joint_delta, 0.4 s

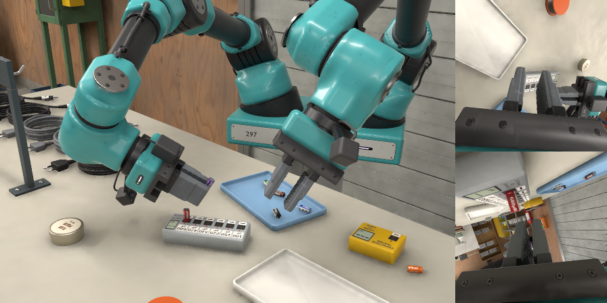R joints -4 66 46 39 83 80, 767 -55 80, -22 83 -51, -98 -18 12, 9. L joints -11 52 66 5 39 15, 824 91 128, 36 -44 -82, 9 -86 50, 20. Camera 1389 225 435, -86 -32 -39, -35 94 -1

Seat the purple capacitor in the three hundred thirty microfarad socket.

R508506490527515644491 L422498570454429608500
